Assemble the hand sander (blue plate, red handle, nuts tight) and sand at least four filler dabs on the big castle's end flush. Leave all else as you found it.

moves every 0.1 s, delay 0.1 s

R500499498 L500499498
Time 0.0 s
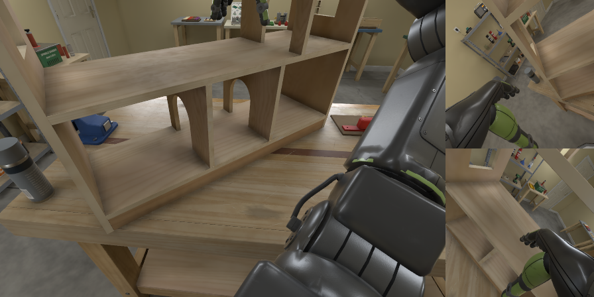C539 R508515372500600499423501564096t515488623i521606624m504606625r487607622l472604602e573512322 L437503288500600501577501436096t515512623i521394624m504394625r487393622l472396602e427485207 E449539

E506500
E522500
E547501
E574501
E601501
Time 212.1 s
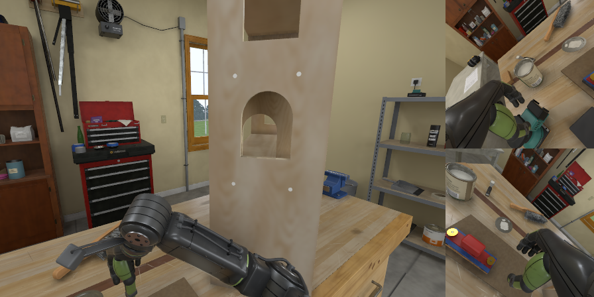C512 R448594344500600500433500574051t515514624i521580626m504580626r487580621l472582609e526590336 L369594282500600500559500419038t515480624i523427626m506427625r490460566l479461560e372555187 E464512

hold
hold
hold
hold
hold
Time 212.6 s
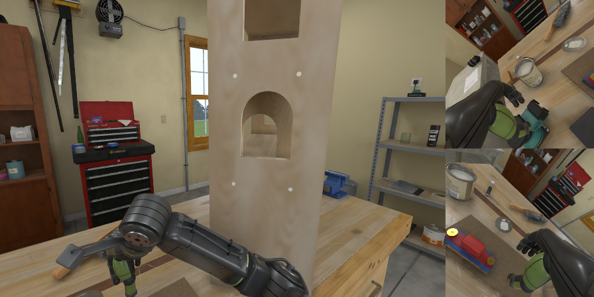C512 R448594344500600500433500574051t515514624i521580626m504580626r487580621l472582609e526590336 L369594282500600500559500419038t515480624i523427626m506427625r490460566l479461560e372555187 E464512

done
